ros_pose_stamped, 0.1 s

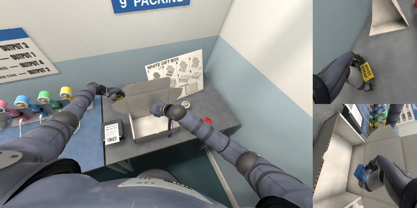R 488 59 927, 53 -4 -85, 8 100 0, 21, tips 15 22 124, 15 70 125, 6 45 63, -10 43 56, -22 42 51. L 604 358 816, -10 -19 -98, -90 44 0, 57, tips 15 2 124, 15 -96 125, 6 -44 75, -10 -40 66, -21 -39 60. Base. Head 9 56. Camera 120 11 1549, 55 9 -83, 16 -99 0
right_pose: {position: {x: 0.4880, y: 0.0588, z: 0.9267}, orientation: {x: 0.040, y: 0.960, z: -0.010, w: 0.276}}
right_gripper: {position: 0.0208}
right_thumb: {thumb_x: 0.0153, thumb_y: 0.0217, thumb_z: 0.1243}
right_index: {index_x: 0.0146, index_y: 0.0699, index_z: 0.1253}
right_middle: {middle_x: 0.0063, middle_y: 0.0453, middle_z: 0.0626}
right_ring: {ring_x: -0.0102, ring_y: 0.0425, ring_z: 0.0558}
right_little: {little_x: -0.0219, little_y: 0.0422, little_z: 0.0512}
left_pose: {position: {x: 0.6040, y: 0.3583, z: 0.8165}, orientation: {x: 0.528, y: -0.843, z: 0.054, w: 0.090}}
left_gripper: {position: 0.0568}
left_thumb: {thumb_x: 0.0151, thumb_y: 0.0022, thumb_z: 0.1244}
left_index: {index_x: 0.0155, index_y: -0.0955, index_z: 0.1252}
left_middle: {middle_x: 0.0063, middle_y: -0.0436, middle_z: 0.0747}
left_ring: {ring_x: -0.0099, ring_y: -0.0400, ring_z: 0.0659}
left_little: {little_x: -0.0212, little_y: -0.0394, little_z: 0.0599}
base: {forward: 0.0000, left: 0.0000, turn_left: 0.000}
head: {pan: 0.158, tilt: 0.978}

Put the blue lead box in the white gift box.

right_pose: {position: {x: 0.4871, y: 0.0588, z: 0.9116}, orientation: {x: 0.041, y: 0.960, z: -0.010, w: 0.276}}
right_gripper: {position: 0.0058}
right_thumb: {thumb_x: 0.0175, thumb_y: 0.0488, thumb_z: 0.1165}
right_index: {index_x: 0.0188, index_y: 0.0440, index_z: 0.1165}
right_middle: {middle_x: 0.0063, middle_y: 0.0445, middle_z: 0.0631}
right_ring: {ring_x: -0.0106, ring_y: 0.0421, ring_z: 0.0562}
right_little: {little_x: -0.0213, little_y: 0.0414, little_z: 0.0520}
left_pose: {position: {x: 0.6038, y: 0.3582, z: 0.8168}, orientation: {x: 0.528, y: -0.843, z: 0.054, w: 0.090}}
left_gripper: {position: 0.0563}
left_thumb: {thumb_x: 0.0152, thumb_y: 0.0019, thumb_z: 0.1239}
left_index: {index_x: 0.0155, index_y: -0.0956, index_z: 0.1251}
left_middle: {middle_x: 0.0063, middle_y: -0.0436, middle_z: 0.0748}
left_ring: {ring_x: -0.0099, ring_y: -0.0400, ring_z: 0.0657}
left_little: {little_x: -0.0209, little_y: -0.0394, little_z: 0.0600}
base: {forward: 0.0001, left: 0.0000, turn_left: 0.000}
head: {pan: 0.155, tilt: 0.977}
